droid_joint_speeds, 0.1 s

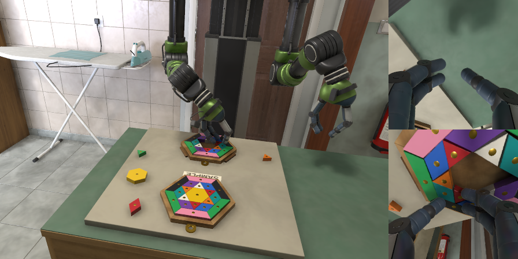R joints -16 -10 111 45 -73 143, 384 -3 886, -18 32 -93, -55 -82 -18, 22, tips 0 -20 146, 12 19 146, -12 19 146. L joints 5 -7 130 -29 -94 -140, 422 303 978, 0 0 -100, 58 81 -1, 21, tips 0 20 145, 12 -19 147, -12 -18 147. Torso joints 684. Base. Camera 1164 6 1307, -89 -11 -45, -15 99 5

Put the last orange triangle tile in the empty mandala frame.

[-0.02, 0.06, 0.09, -0.01, -0.16, 0.07, 0.83, 0.000, 0.000, 0.000, 0.000, 0.000, 0.000, 0.000, 0.000, 0.000, 0.00, 0.00, 0.00, 0.00, 0.00, 0.00, 0.83, 0.000, 0.000, 0.000, 0.000, 0.000, 0.000, 0.000, 0.000, 0.000, 0.000, 0.000, 0.000, 0.00]
